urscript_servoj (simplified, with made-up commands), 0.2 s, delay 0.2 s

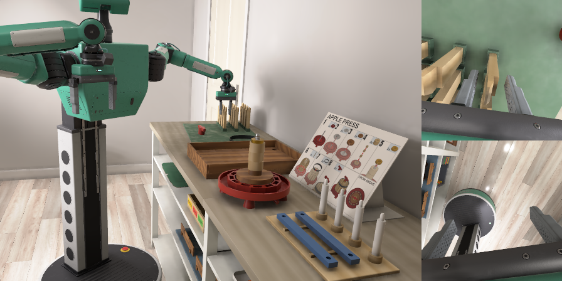R joints 119 67 -101 120 -72 98 -127, 463 -327 322, 0 0 -100, 0 -100 0, 110. L joints 79 132 -99 95 -83 72 -79, 88 794 118, 1 0 -100, -65 -76 0, 40. Torso joints 690. Base. Camera 1413 -971 530, -61 75 -26, 77 64 5
right: servoj([2.0708, 1.1614, -1.7545, 2.0862, -1.2621, 1.7136, -2.2128])
right: rq_move(0)
left: servoj([1.3842, 2.3108, -1.7226, 1.6659, -1.4563, 1.2634, -1.3757])
left: rq_move(162)
set_torso([0.690])
set_base([0.000, 0.000, 0.0000])

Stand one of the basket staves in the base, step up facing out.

left: servoj([1.3858, 2.3099, -1.7228, 1.6657, -1.4574, 1.2656, -1.3834])
left: rq_move(255)
set_base([0.000, 0.000, 0.0001])
